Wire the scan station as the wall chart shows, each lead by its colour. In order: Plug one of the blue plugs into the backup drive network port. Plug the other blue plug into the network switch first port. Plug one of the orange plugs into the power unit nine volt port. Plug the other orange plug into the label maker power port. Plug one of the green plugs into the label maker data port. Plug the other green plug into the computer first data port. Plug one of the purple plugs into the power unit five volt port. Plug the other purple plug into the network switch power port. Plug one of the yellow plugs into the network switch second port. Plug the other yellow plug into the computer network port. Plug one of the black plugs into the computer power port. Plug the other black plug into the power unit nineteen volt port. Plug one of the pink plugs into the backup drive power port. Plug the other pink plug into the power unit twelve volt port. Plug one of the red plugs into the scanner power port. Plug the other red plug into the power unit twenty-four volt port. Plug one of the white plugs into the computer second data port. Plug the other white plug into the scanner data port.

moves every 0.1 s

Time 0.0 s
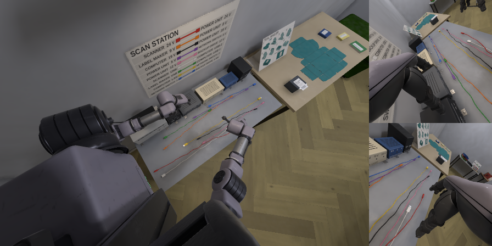C572 R588709310500600500583500556096t515488623i526605624m505606625r484606622l460602603e540623228 L498701342500600500417500444096t515512623i526395624m505394625r484394622l460398603e414646278 E556572

hold
R500497500e500497500 L500497500
R500490500e500491500 L500491500e500491500
R500483500e500483500 L500484500e500484500
R500482500e500481500 L500482500e500482500
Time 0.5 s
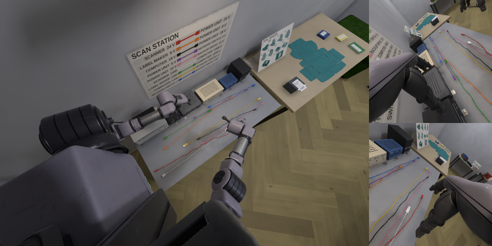C572 R589708310500600500583500556096t515488623i526605624m505606625r484606622l460602603e540624227 L498701342500600500417500444096t515512623i526395624m505394625r484394622l460398603e414647278 E556572

R500487500e501486500 L500487500e500487500
hold
hold
hold
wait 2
B500499501
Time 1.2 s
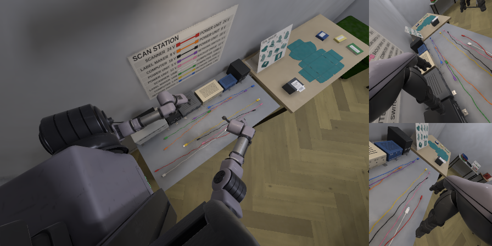C572 R589708310500600500583500556096t515488623i526605624m505606625r484606622l460602603e540623227 L498701342500600500417500444096t515512623i526395624m505394625r484394622l460398603e414646278 E556572

B502497504
B506493509
B510488515
B513483522
B516478528
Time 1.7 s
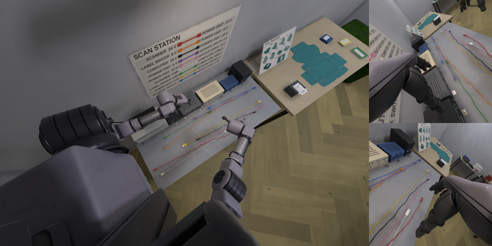C572 R589708310500600500583500556096t515488623i526605624m505606625r484606622l460602603e540623227 L498701342500600500417500444096t515512623i526395624m505394625r484394622l460398603e414646278 E556572

B520474534
B523470538
B526466543
B529463548
B533460553
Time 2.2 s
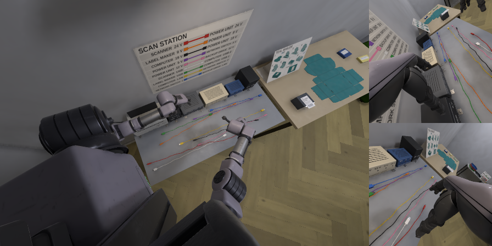C572 R588708310500600500583500556096t515488623i526605624m505606625r484606622l460602603e540623228 L498701342500600500417500444096t515512623i526395624m505394625r484394622l460398603e414646279 E556572

B536457557
B538453562
B540451565
B543448569
B545446571
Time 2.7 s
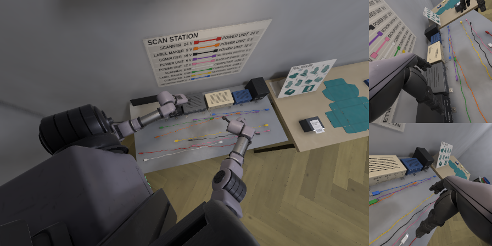C572 R589708310500600500583500556096t515488623i526605624m505606625r484606622l460602603e540623228 L498701342500600500417500444096t515512623i526395624m505394625r484394622l460398603e414646279 E556572

B547444575
R500500500 B548442578
B549442578
B550441579
B551440580
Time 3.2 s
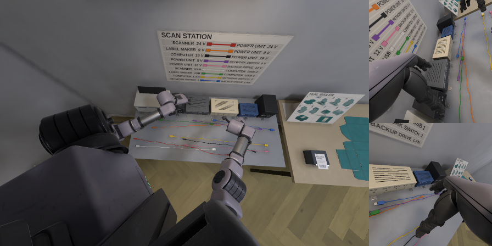C572 R588709310500600500583500556096t515488623i526605624m505606625r484606622l460602603e540623228 L498701342500600500417500444096t515512623i526395624m505394625r484394622l460398603e414646279 E556572

B551440581
B551439582
B551440581
B549441578
B549442577
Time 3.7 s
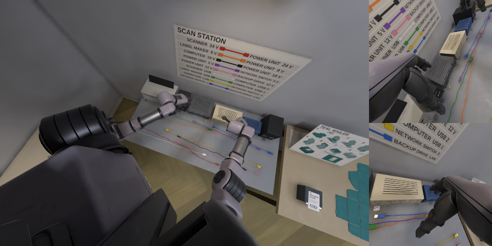C572 R588708310500600500583500556096t515488623i526605624m505606625r484606622l460602603e540623228 L498701342500600500417500444096t515512623i526395624m505394625r484394622l460398603e414646279 E556572

B548442577
B547444574
B544447571
B541450567
B539452564
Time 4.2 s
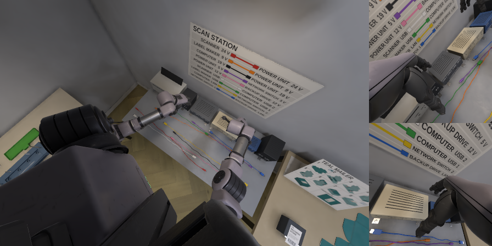C572 R588708310500600500583500556096t515488623i526605624m505606625r484606622l460602603e540623228 L498701342500600500417500444096t515512623i526395624m505394625r484394622l460398603e414646279 E556572

B537455560
B535457557
B532459553
B529463547
B526467543
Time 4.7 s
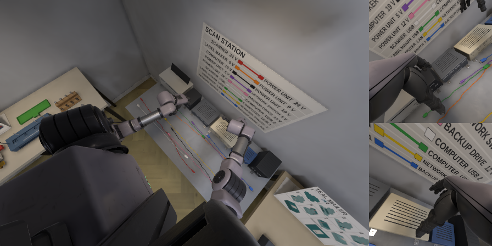C572 R588708310500600500583500556096t515488623i526605624m505606625r484606622l460602603e540623228 L498701342500600500417500444096t515512623i526395624m505394625r484394622l460398603e414646279 E556572

B523471538
B519476531
B515480525
B512484520
B508489515
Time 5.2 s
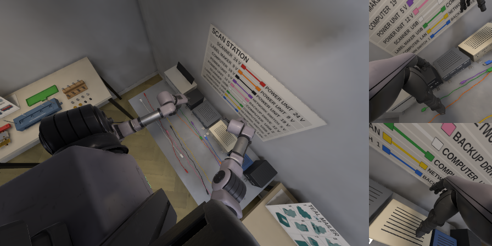C572 R589708310500600500583500556096t515488623i526605624m505606625r484606622l460602603e540623228 L498701342500600500417500444096t515512623i526395624m505394625r484394622l460398603e414646278 E556572

B505494509
hold
hold
hold
hold
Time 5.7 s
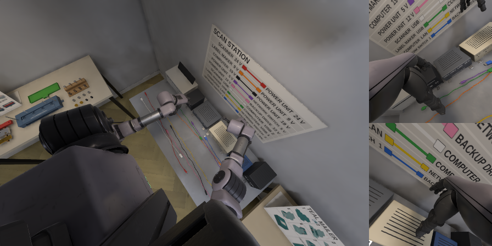C572 R588708310500600500583500556096t515488623i526605624m505606625r484606622l460602603e540623227 L498701342500600500417500444096t515512623i526395624m505394625r484394622l460398603e414646278 E556572

hold
E495525
E476521
E445515
E410507
E380498
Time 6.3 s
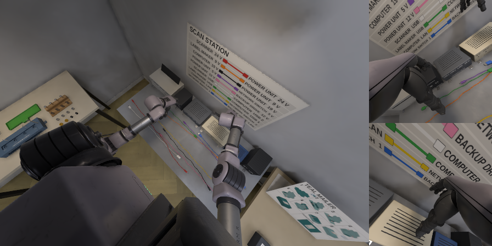C572 R568708328500600500568500574096t515488623i526605624m505606625r484606622l460602603e541623237 L473701338500600500432500427096t515512623i526395624m505394625r484394622l460398603e406646257 E543572

E362489
E358482
E369477
E395480
E432487
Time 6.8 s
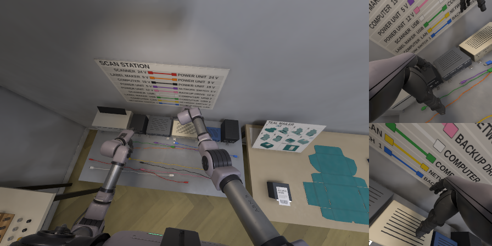C567 R496710348500600500508500600096t515488623i526605624m505606625r484606622l460602603e530624259 L415702297500600500492500400096t515512623i526395624m505394625r484394622l460398603e412647192 E505567

hold
hold
hold
hold
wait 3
Lm500504500
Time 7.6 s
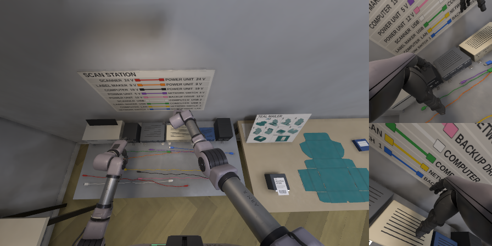C566 R487710347500600500500500600096t515488623i526605624m505606625r484606622l460602603e528625261 L410703290500600500500500400096t515512623i526395624m505394625r484394622l460398603e416648185 E500566

Lm500524497r501516501l501505502
Lm500550480r504544492l506528506
Li500501500m500554456r505561465l512556490
Lm500532457r503546448l511556461
Lm500511475l506531454
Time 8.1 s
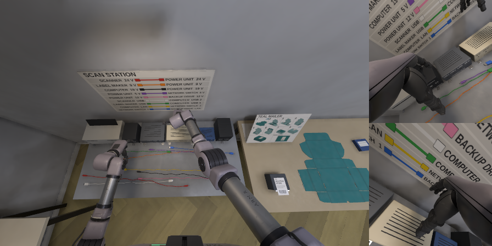C566 R487710347500600500500500600096t515488623i526605624m505606625r484606622l460602603e528625261 L410702290500600500500500400072t515512623i526396625m505455581r489460579l473462580e416648185 E500566

Li500499500r500503481l501506471
Lm500501495r500499492l500499489
Ll500500496
Rm500496500
Rm500476497r501484501l501495502
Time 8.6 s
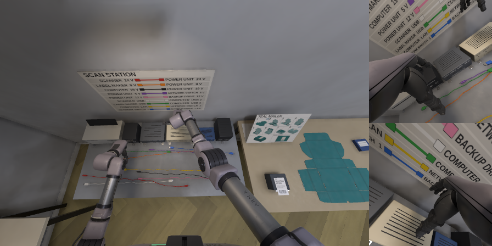C566 R487710347500600500500500600096t515488623i526605624m505603625r484606622l460602603e528625261 L410703290500600500500500400072t515512623i526395625m505456574r489460566l473463560e416648185 E500566

Rm500450480r504456492l506472506
Ri500499500m500446456r505439464l512444490
Rm500467457r503454448l511444461
Rm500489475r501481459l506469454
Ri500501500l501494471
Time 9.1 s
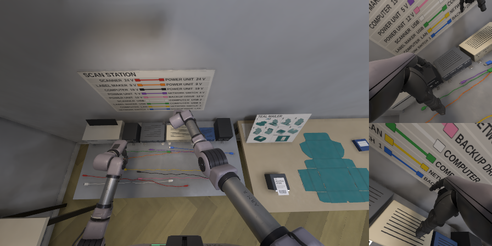C566 R487710347500600500500500600071t515488623i526604624m505544578r489539571l473537566e528625261 L410703290500600500500500400072t515512623i526395625m505456574r489460566l473463560e416648185 E500566

Rm500499495r500501493l500501489
Rl500500496
R501500501
R505502502502502500500
R511504504504504500500
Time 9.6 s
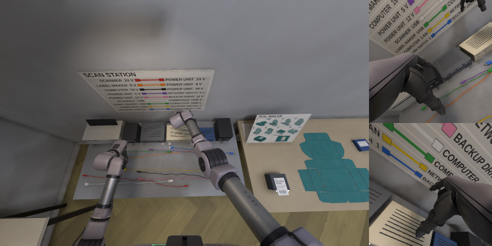C566 R488711348500600502502498600071t515488623i526605625m505543574r489540567l473537560e528625261 L410702290500600500500500400072t515512623i526395625m505456574r489460566l473463560e416648185 E500566

R518507506507505500500
R524507509510507500500
R531508509512508500500
R536509508515509501500
R541508507517509501500
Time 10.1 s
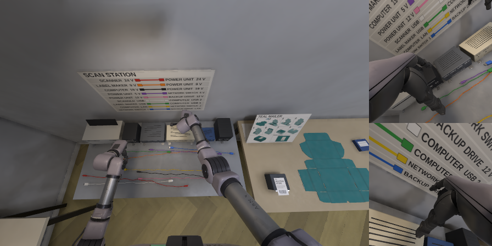C566 R503714353500598522515478596071t515488623i526605625m505543574r489540567l473537560e532632254 L410702290500600500500500400072t515512623i526395625m505456574r489460566l473463560e416648185 E500566

R546507505519508502500
R547504501520505502500
R549502494520503502500
R547499488520500503500
R546498480518496503500
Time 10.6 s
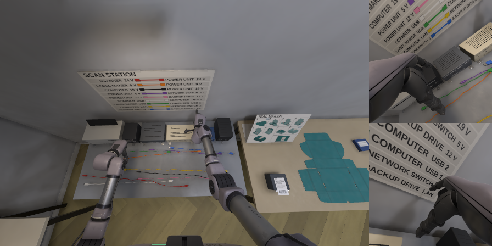C566 R527715352498585553522448583071t515488623i526605625m505543574r489540567l473537560e540645239 L410702290500600500500500400072t515512623i526395625m505456574r489460566l473463560e416648185 E500566

R543496473515493503500
R540496465512490503500e521519450
R536495458507488503500e520516448
R533496451502486503500e521512445
R531496445497486502500
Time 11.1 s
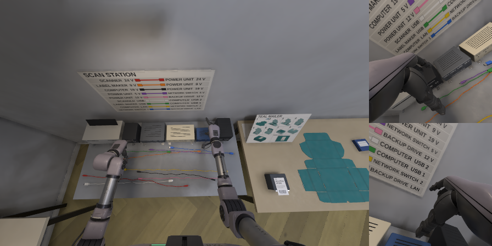C566 R545713332481577561508439579071t515488623i526605625m505543574r489540567l473537560e551654214 L410703290500600500500500400072t515512623i526395625m505456574r489460566l473463560e415647185 E500566

R530498442492488500500
R529498440488490499500
R530496439484493498500
R531494440483496497500
R532491441482500496500
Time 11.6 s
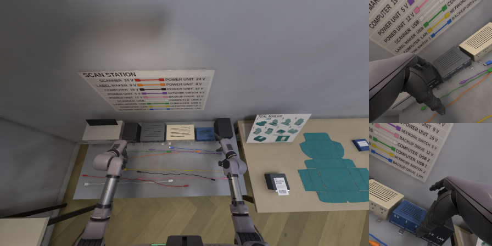C566 R560712300477590538496460592071t515488623i526605625m505543574r489540567l473537560e562653187 L410702290500600500500500400072t515512623i526395625m505456574r489460566l473463560e415647185 E500566

R532488445482503494500
R531485451484507493500
R530481455486509493500
R528479460489510493500
R526478466491510493500
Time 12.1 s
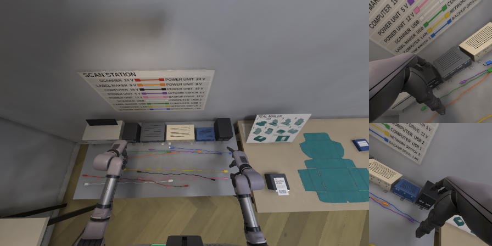C566 R576703276491598516506484599071t515488623i526605625m505543574r489540567l473537560e571646166 L410703290500600500500500400072t515512623i526395625m505456574r489460566l473463560e415647185 E500566

R522478472493510493500
R517480478495509494500
R514483483497508495500
R511486487498506496500
R507490492499504498500
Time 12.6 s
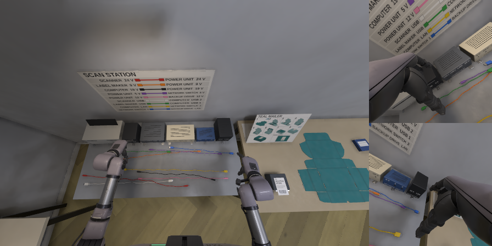C566 R584694266501599510518490598071t515488623i526605625m505543574r489540567l473537560e576639157 L410703290500600500500500400072t515512623i526395625m505456574r489460566l473463560e416648185 E500566

R503496496499502499500
R501499499
hold
hold
hold
Rt500503501i500497501 L503499491501498500500t500497501i500503501
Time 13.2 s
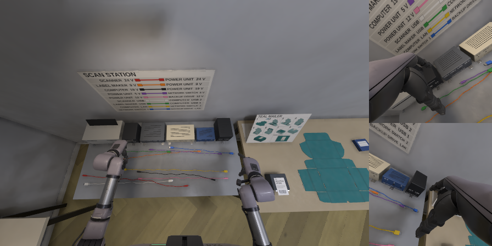C566 R585693265502600510519490598071t515488623i526605625m505543574r489540567l473537560e576639156 L410702290500600500500500400072t515512623i526395625m505456574r489460566l473463560e416648185 E500566

Rt500506501i499494501 L507497481502496500500t500494501i499507501
Rt500509501i499491501 L512495468503493500500t500491501i499509501
Rt500510500i499490500 L515491462504492501500t500490500i499510500
Rt500510499i499490498 L515486458505491501500t500490499i499509498
Rt500510494i499490494 L512482461505491500500t500490494i499510494
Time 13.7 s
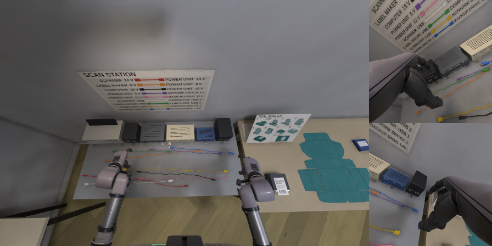C566 R585693265502600510519490598051t515501624i525591625m505543574r489540567l473537560e576639156 L415699274498600505511505401051t515499624i525409625m505456574r489460566l473463560e422644167 E500566

Rt500511489i499490489 L508483469504492500500t500489489i499510489
Rt500510486i499491487 L506488479503494500500t500490486i499509487
Rt500510490i499491490 L503493489t500490490i499509490
Rt500510495i499491495 Lt500490495i499509495
Rt500510498i499490498 Lt500490498i499510498
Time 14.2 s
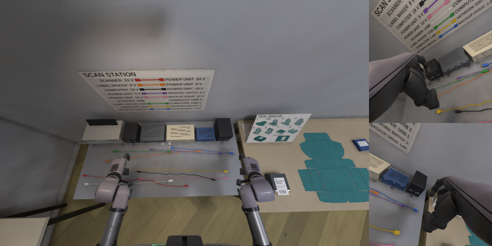C566 R585693265502600510519490598025t515518609i523574610m505543574r489540567l473537560e576639156 L418693265498599510520510403026t515482609i523426610m505456574r489460566l473463560e427639155 E500566

Rt500506499i499495500 Lt500494499i499505500
Ri500495500 Lt500497500i499505500
hold
Rt500501500 Lt500499500
Rt500502500 Lt500498500
Rt500501500 L500501500t500501500
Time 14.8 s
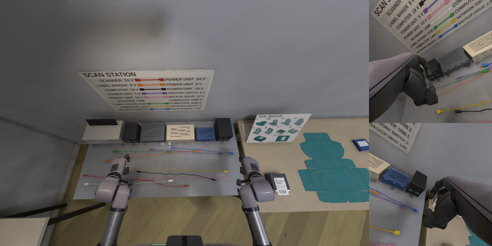C566 R585693265502600510519490598014t516526608i523566609m505543574r489540567l473537560e576639156 L418693265498599510520510403014t516474609i523434609m505456574r489460566l473463560e427639156 E500566

R500504500t500502499i499496498m500500499r500500498l500500499e498505500 L500504500t500498499i499504499m500500499r500500499l500500499e500504500
R500510500t500501500i500500501m500500501r500500499e498511500 L500510500t500499500i500499500m500501500r500501500e500511500
R500517500i500501501m500500501e499518500 L500517500e500518500
R500522500i500502501e499521500 L500522500i500498500m500500501r500500501e501522500
R500527500r500500501e497523501 L500527500e502523501
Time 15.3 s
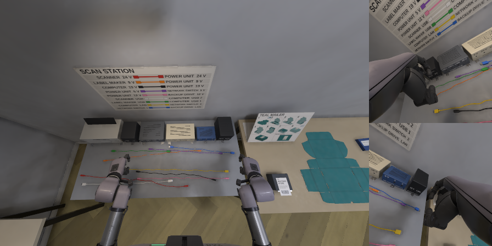C566 R585694265502600510519490598012t516527608i523566610m505543575r489540565l473537559e576639156 L418694265498599510520510403013t516473609i523434609m505457574r489460566l473463559e427639156 E500566

R500528500e497523501 L500527500e502523501
R500524500e498522500 L500524500e501522501
R500520500e500522500 L500520500e499522500
R500521500e500522500 L500521500e500522500
R500522500e500522500 L500522500e500522500
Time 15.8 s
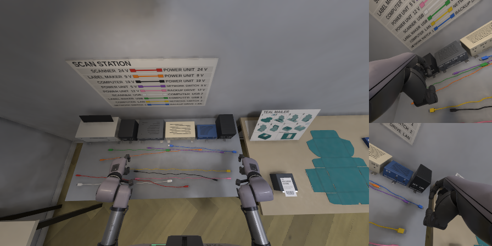C566 R585695265502600510519490598012t516527608i523566610m505543575r489540566l473537559e575638156 L418695265498599510520510403013t516473609i523434609m505456575r489460566l473463559e428638156 E500566

R500521500e500521500 L500522500e500522500
R500520500e500521500 L500521500e499521500
R500521500e500521500 L500520500e499521500
R500522500e499522500 L500521500e500522500
R500522500e500522500 L500521500e500522500
